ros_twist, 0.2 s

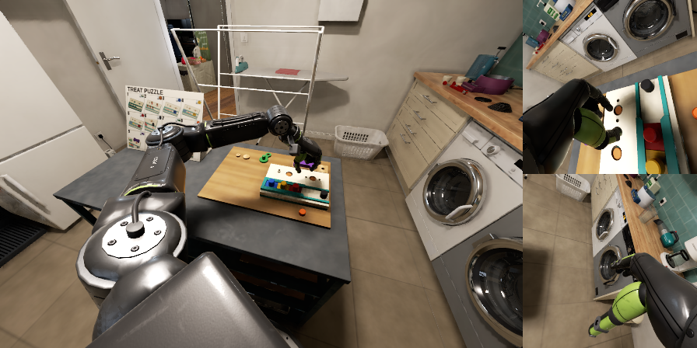R 385 -305 345, 0 0 -100, 100 0 0, 96, tips 15 -12 123, 21 106 124, 4 106 125, -13 107 122, -28 104 102. L 525 281 106, 8 4 -100, -81 58 -4, 18, tips 15 -24 124, 15 -70 126, 7 -43 74, -10 -41 65, -22 -39 59. Base. Head 45 42. Camera 80 60 507, 53 53 -67, 71 -71 0

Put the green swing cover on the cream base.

right_twist: {linear: {x: 0.000, y: 0.000, z: 0.000}, angular: {x: 0.00, y: 0.00, z: 0.00}}
right_gripper: {position: 0.096}
right_thumb: {thumb_x: 0.000, thumb_y: 0.000, thumb_z: 0.000}
right_index: {index_x: 0.000, index_y: 0.000, index_z: 0.000}
right_middle: {middle_x: 0.000, middle_y: 0.000, middle_z: 0.000}
right_ring: {ring_x: 0.000, ring_y: 0.000, ring_z: 0.000}
right_little: {little_x: 0.000, little_y: 0.000, little_z: 0.000}
left_twist: {linear: {x: 0.014, y: 0.183, z: 0.002}, angular: {x: 0.13, y: -0.13, z: -0.67}}
left_gripper: {position: 0.018}
left_thumb: {thumb_x: 0.000, thumb_y: 0.000, thumb_z: 0.000}
left_index: {index_x: 0.000, index_y: 0.000, index_z: 0.000}
left_middle: {middle_x: 0.000, middle_y: 0.000, middle_z: 0.000}
left_ring: {ring_x: 0.000, ring_y: 0.005, ring_z: 0.003}
left_little: {little_x: 0.000, little_y: 0.000, little_z: 0.000}
cmd_vel: {linear: {x: 0.000, y: 0.000}, angular: {z: 0.00}}
head: {pan: 0.00, tilt: 0.00}
